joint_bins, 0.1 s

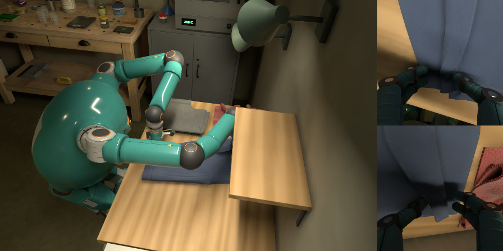R joints 112 47 -75 72 88 -68 -37, 677 -66 830, 26 22 -94, 1 97 23, 42, tips 0 -30 145, 12 29 147, -12 29 147. L joints 137 24 -90 116 -78 74 26, 293 -77 830, 2 6 -100, -3 -100 -6, 42, tips 0 31 146, 12 -29 147, -12 -29 147. Torso joints 357. Base. Camera 285 -972 1783, 12 74 -66, 99 -14 3

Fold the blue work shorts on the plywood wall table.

128 126 129 126 128 129 128 85 128 128 128 128 128 128 128 128 128 127 131 128 131 127 128 128 84 128 128 128 128 128 128 128 128 128 128 128 128 128
